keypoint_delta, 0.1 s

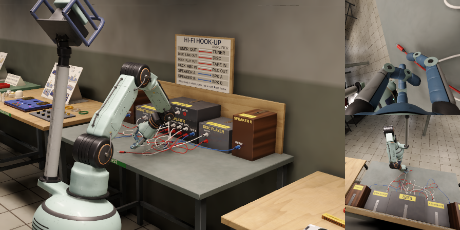R -201 691 2169, -68 71 19, 68 71 -18, 28, tips 0 28 102, 16 9 147, -17 9 147. Base. Camera 745, 0 24 97, 100 0 0

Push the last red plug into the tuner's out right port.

R490506504503503496497497499t500500500i499500500m500500500
